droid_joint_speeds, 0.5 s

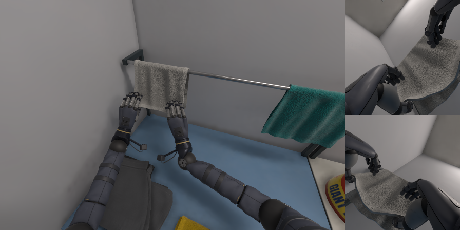R joints 31 15 -60 81 -110 -52 113, 633 2 1043, 100 8 3, -5 27 96, 56, tips 15 11 124, 21 82 125, 4 82 125, -13 83 122, -28 85 110. L joints 19 7 -8 76 -10 37 12, 682 151 1049, 97 -23 4, 8 16 -98, 56, tips 15 -12 124, 21 -83 125, 4 -82 125, -12 -83 122, -27 -85 109. Torso joints 745. Base. Head 0 42. Camera 134 0 1463, 74 0 -67, 0 -100 0

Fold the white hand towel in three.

[0.00, 0.00, 0.00, 0.00, 0.00, 0.00, 0.00, 0.50, -0.001, 0.007, 0.000, 0.000, -0.003, 0.000, 0.000, -0.001, 0.001, 0.000, -0.012, 0.000, 0.000, -0.012, 0.000, 0.01, 0.00, 0.00, -0.01, 0.00, 0.00, 0.00, 0.50, 0.000, -0.002, 0.000, 0.000, 0.004, 0.000, 0.000, 0.006, 0.000, 0.000, 0.012, 0.000, 0.000, 0.012, 0.000, 0.000, 0.000, 0.000, 0.000, 0.00, 0.00]
